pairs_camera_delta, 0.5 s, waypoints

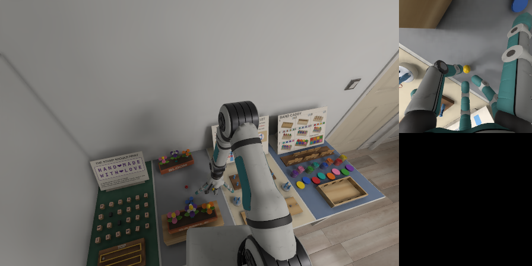R 91 336 1012, -1 69 73, -5 -73 69, 27, tips 0 -22 146, 110 -35 132, 13 17 147, -13 18 146, -107 -35 135. Base. Camera 1009, 0 -69 -73

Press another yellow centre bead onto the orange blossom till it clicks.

position x=-2 y=+7 z=+10 rotation rx=+0.0 ry=+0.0 rz=+0.0 grip=+1 thumb thumb_x=+0 thumb_y=+0 thumb_z=+0 index index_x=+3 index_y=-1 index_z=-3 middle middle_x=+0 middle_y=+0 middle_z=+0 ring ring_x=+0 ring_y=+1 ring_z=-1 little little_x=-4 little_y=-1 little_z=-4 | base forward=+0 left=+0 turn_left=+0.0
